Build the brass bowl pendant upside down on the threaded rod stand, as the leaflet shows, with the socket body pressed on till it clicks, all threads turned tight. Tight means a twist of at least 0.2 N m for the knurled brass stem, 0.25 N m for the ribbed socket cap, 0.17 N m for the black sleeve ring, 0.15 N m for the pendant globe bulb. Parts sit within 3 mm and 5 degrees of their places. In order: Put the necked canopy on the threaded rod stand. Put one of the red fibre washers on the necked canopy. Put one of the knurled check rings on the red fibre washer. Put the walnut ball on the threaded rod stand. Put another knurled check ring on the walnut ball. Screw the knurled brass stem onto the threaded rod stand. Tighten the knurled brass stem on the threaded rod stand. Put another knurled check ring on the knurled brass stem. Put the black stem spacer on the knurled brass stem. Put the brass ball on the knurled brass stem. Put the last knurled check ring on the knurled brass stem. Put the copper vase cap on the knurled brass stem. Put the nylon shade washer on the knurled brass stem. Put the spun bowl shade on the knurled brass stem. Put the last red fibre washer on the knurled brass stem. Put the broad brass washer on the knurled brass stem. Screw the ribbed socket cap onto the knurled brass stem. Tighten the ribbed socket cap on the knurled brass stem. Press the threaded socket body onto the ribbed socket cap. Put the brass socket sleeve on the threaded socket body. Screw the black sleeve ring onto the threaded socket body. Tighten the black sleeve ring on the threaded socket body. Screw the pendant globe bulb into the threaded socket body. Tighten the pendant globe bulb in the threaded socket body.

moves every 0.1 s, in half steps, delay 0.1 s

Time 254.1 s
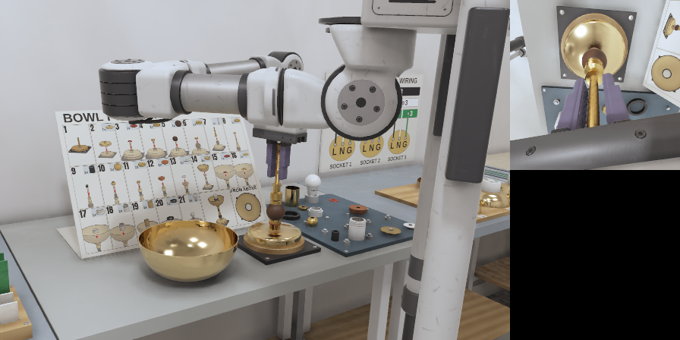C514 R516571519500600498421501562017e451520456

R500500500500492500500
R500500500500454500500e500506500
R500500500500412500500
R503500501500394500500
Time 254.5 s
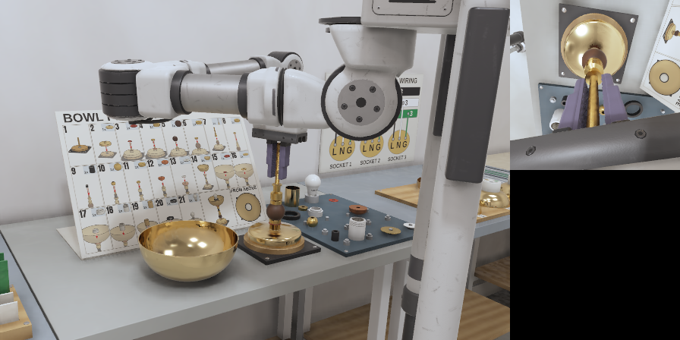C514 R516571519500600498413501550017e451521456

R500500500500390500500
R500500500500388500500
R500500500500388500500e500502500
R500500500500390500500
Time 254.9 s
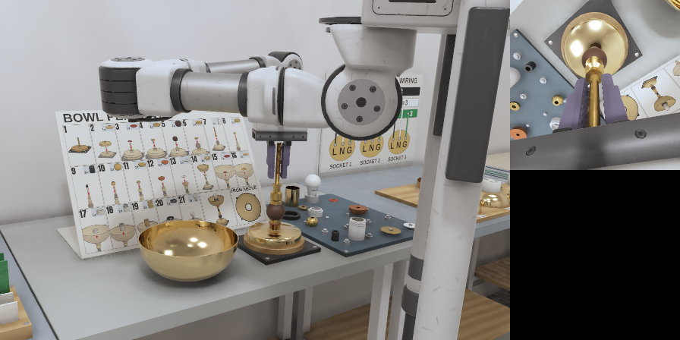C514 R516571519500600498404500471017e451519456

R500500500500390500500
R500500500500388500500
R500500500500388500500
R500500500500390500500
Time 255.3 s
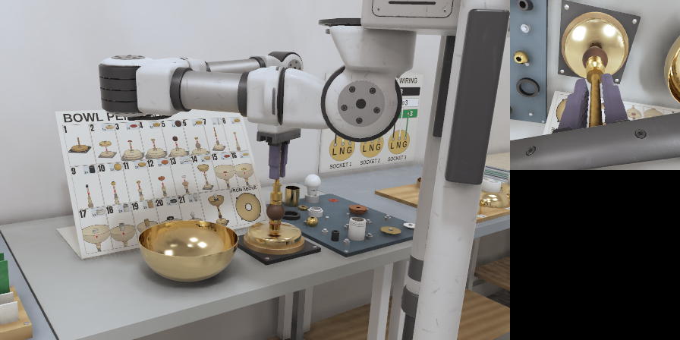C514 R516571519500600499457499410017e451518456

R500500500500390500500
R500500500500390500500
R500500500500388500500e500502500
R500500500500388500500
